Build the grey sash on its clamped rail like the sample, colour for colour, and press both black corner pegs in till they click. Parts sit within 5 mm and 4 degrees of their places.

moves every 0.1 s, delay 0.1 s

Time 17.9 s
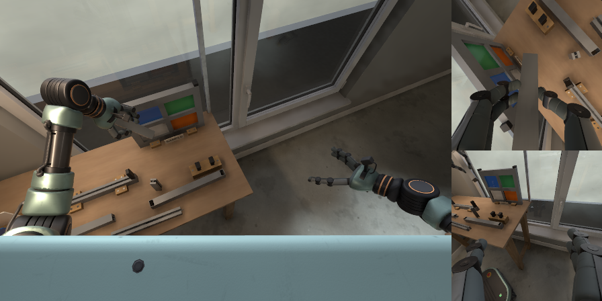C561 R584655321436548561571507570126t500425646i512574647m488574647e628583219 L421640355517593531465535413023t500523645i512483646m488483646e403615263 E500561

hold
hold
hold
L496501495502503503500
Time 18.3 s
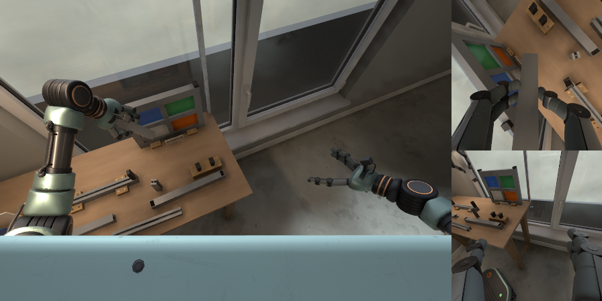C561 R583655321436548561571507570126t500425646i512574647m488574647e628583219 L421640355517593531465535413023t500523645i512483646m488483646e403615263 E500561

L493505492503505507500
L490511488504508511500
L488514487505510513500
L487516486506511514500
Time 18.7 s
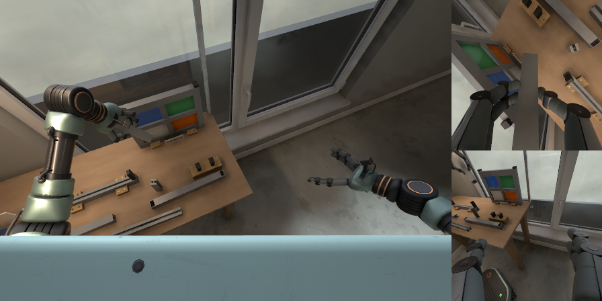C561 R583654321436548561571507570126t500425646i512574647m488574647e628583219 L419643353511593534457535417023t500523645i512483646m488483646e402616259 E500561

L486517487506512514500
L486518486506512515500
L486518486505512515500
L486518486505512515500
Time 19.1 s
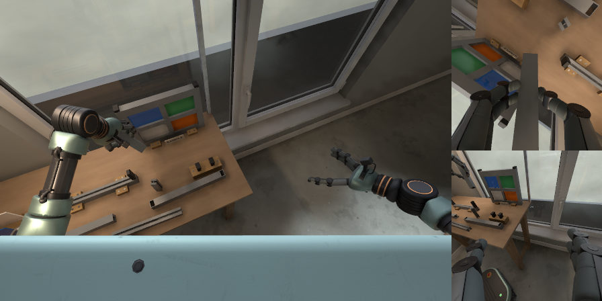C561 R583654321436548561571507570126t500425646i512574647m488574647e628583219 L412651347497591542435530430023t500523645i512483646m488483646e401617245 E500561

L486519485506512515500
L485520484506511516500
L484520483506511515500t500466483m500530485
L483522481506511515500
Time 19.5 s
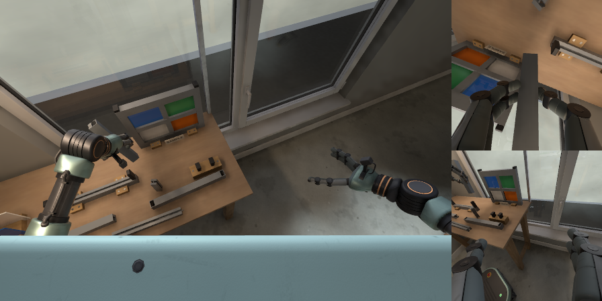C561 R583654321436548561571507570126t500425646i512574647m488574647e628583219 L406660342486585550419519444023t500523645i512483646m488483646e400617233 E500561

L482523480506510515500
L484522482506509514500
L487519484506507511500
L492514488505505507500
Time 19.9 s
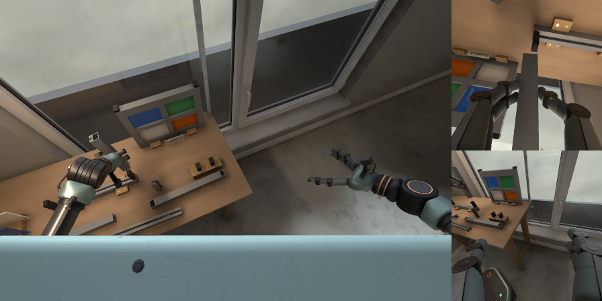C561 R583654321436548561571507570126t500425646i512574647m488574647e628583219 L399668336478578559410508457023t500523645i512483646m488483646e399615224 E500561

L495509492504504504500
L498504497
hold
L500499499500500500500
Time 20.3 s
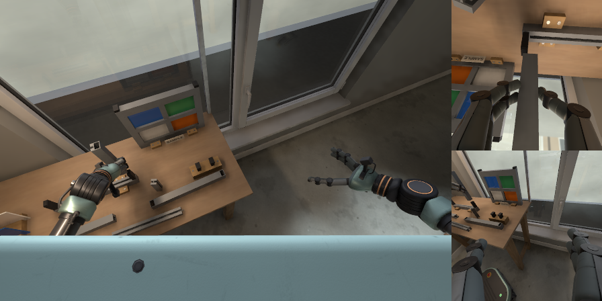C561 R583654321436548561571507570126t500425646i512574647m488574647e628583219 L397672333477573565407504462023t500523645i512483646m488483646e399613219 E500561

L500499499
hold
hold
L504500499500501501500
L509502499500501502500
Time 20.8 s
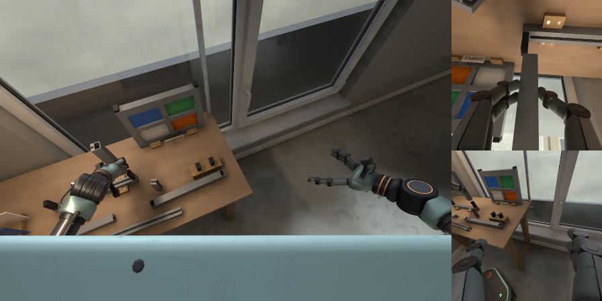C561 R584654321436548561571507570126t500425646i512574647m488574647e628583219 L397673333477573565407503463023t500523645i512483646m488483646e400614218 E500561

hold
R500499499 L503500499
hold
L500499499
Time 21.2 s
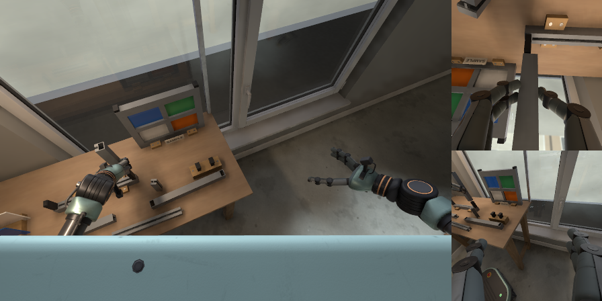C561 R583654321436548561571507570126t500425646i512574647m488574647e628583219 L399673333476572565407502463023t500523645i512483646m488483646e403616218 E500561

hold
hold
hold
L500503498501500500500
L501508498501500499500
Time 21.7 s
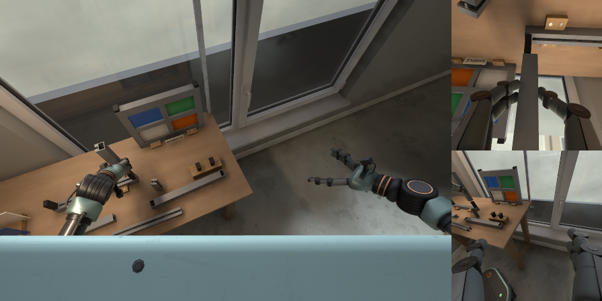C561 R583654321436548561571507570126t500425646i512574647m488574647e628583219 L399673333476572565407502463023t500523645i512483646m488483646e403616218 E500561

L500510498
L500507499
hold
L500501500
